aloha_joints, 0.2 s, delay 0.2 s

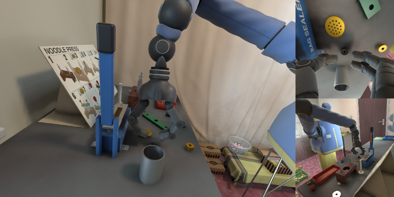R joints 115 20 -112 121 -54 17 -1, 579 78 44, -9 20 -98, -97 -23 4, 33, tips 0 -28 159, 15 27 160, -15 27 160. Torso joints 463. Base. Camera 525 463 316, 21 -91 -36, -96 -27 12
[2.010, 0.351, -1.954, 2.107, -0.950, 0.290, -0.019, 0.22, 0.000, -0.028, 0.159, 0.015, 0.027, 0.160, -0.015, 0.027, 0.160, 0.463, 0.000, 0.000, 0.000]

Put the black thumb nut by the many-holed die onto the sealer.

[1.994, 0.350, -1.962, 2.106, -0.947, 0.273, -0.025, 0.22, 0.000, -0.029, 0.159, 0.015, 0.028, 0.160, -0.015, 0.028, 0.160, 0.463, 0.000, 0.000, 0.000]
